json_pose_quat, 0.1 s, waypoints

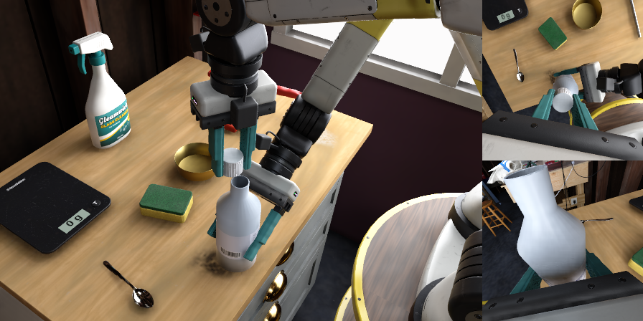R 476 204 58, 6 82 -57, 100 -7 0, 71. L 491 192 231, 0 0 -100, -54 -84 0, 35. Camera 213 627 694, 39 -64 -66, -84 -54 4
{"right": {"position": [0.476, 0.204, 0.058], "rotation": [0.317, -0.650, -0.602, -0.339], "gripper": 0.071}, "left": {"position": [0.491, 0.192, 0.231], "rotation": [0.001, 0.960, -0.282, 0.001], "gripper": 0.035}}

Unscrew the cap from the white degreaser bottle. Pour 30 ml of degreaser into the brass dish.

{"right": {"position": [0.477, 0.204, 0.059], "gripper": 0.061}, "left": {"position": [0.513, 0.198, 0.244], "rotation": [0.000, 0.960, -0.281, 0.001], "gripper": 0.000}}
